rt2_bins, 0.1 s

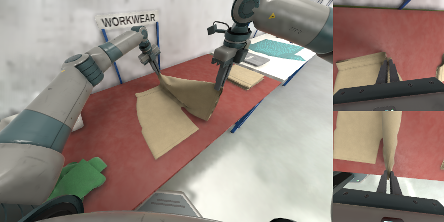R 560 -186 241, 7 -8 -99, 65 -75 10, 10. L 861 128 130, 24 -29 -93, 60 -70 38, 7. Base. Head 5 47. Camera 136 7 521, 68 6 -73, 8 -100 0

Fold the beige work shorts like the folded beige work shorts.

0 129 127 128 128 128 128 244 129 127 128 128 128 128 239 127 129 128 128 128
